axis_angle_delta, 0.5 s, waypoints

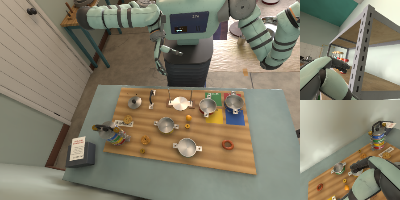R 425 -48 317, 35 80 -49, 70 -57 -43, 81, tips 13 -10 103, 18 89 104, 3 90 105. L 467 460 405, 92 24 -31, 8 -89 -45, 81, tips 13 10 103, 18 -89 104, 3 -90 105. Base. Camera 835 16 775, -44 -25 -86, -17 97 -19

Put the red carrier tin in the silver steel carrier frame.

right position: 0.0 0.0 0.0; rotation: 0.02 -0.94 -0.35 0.1
left position: 3.6 -13.2 -12.5; rotation: 0.10 0.43 -0.90 62.3; thumb: 0.0 0.0 0.0; index: 0.0 0.0 0.0; middle: 0.0 0.0 0.0
base: 0.0 0.1 0.0
